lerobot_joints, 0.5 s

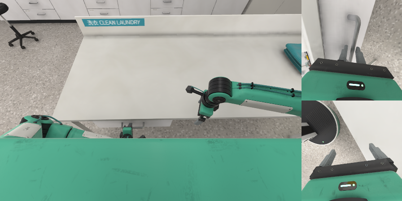R joints 57 61 -83 135 60 -85 4, 381 -240 922, 5 0 -100, 94 -32 5, 110. L joints 36 34 -112 110 -24 -83 24, 374 129 703, 75 0 -66, -66 -1 -75, 26. Torso joints 719. Base. Head 0 60. Camera 120 -1 1493, 50 0 -87, 0 -100 0
{"right_j1.pos": 57.4, "right_j2.pos": 60.6, "right_j3.pos": -83.2, "right_j4.pos": 135.1, "right_j5.pos": 60.2, "right_j6.pos": -85.3, "right_j7.pos": 3.6, "right_grip.pos": 100, "left_j1.pos": 36.5, "left_j2.pos": 34.4, "left_j3.pos": -112.2, "left_j4.pos": 109.8, "left_j5.pos": -23.8, "left_j6.pos": -82.6, "left_j7.pos": 23.8, "left_grip.pos": 24, "t1.pos": 718.9, "forward.pos": 0.0, "left.pos": 0.0, "turn_left.pos": 0.0, "pan.pos": 0.0, "tilt.pos": 60.1}

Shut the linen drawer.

{"right_j1.pos": 57.4, "right_j2.pos": 60.6, "right_j3.pos": -83.2, "right_j4.pos": 135.2, "right_j5.pos": 60.2, "right_j6.pos": -85.3, "right_j7.pos": 3.6, "right_grip.pos": 100, "left_j1.pos": 35.0, "left_j2.pos": 35.7, "left_j3.pos": -112.3, "left_j4.pos": 115.3, "left_j5.pos": -24.6, "left_j6.pos": -87.2, "left_j7.pos": 22.4, "left_grip.pos": 25, "t1.pos": 718.9, "forward.pos": 0.0, "left.pos": -0.1, "turn_left.pos": 0.0, "pan.pos": 0.0, "tilt.pos": 59.9}
